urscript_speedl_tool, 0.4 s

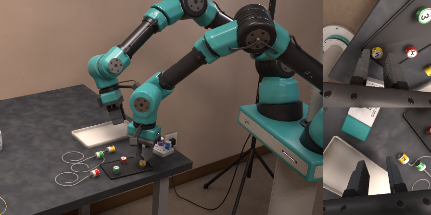R -106 785 1616, 33 92 -21, -11 -19 -98, 32. L -17 821 1445, -1 100 0, -90 -1 45, 27. Camera 875, 2 41 91, 100 -5 0

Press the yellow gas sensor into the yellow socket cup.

speedl(in_tool([0.000, -0.001, 0.000, 0.00, 0.00, 0.00]), a=5) # right
rq_move(168) # right
speedl(in_tool([-0.005, 0.000, 0.021, 0.00, 0.00, 0.00]), a=5) # left
rq_move(183) # left
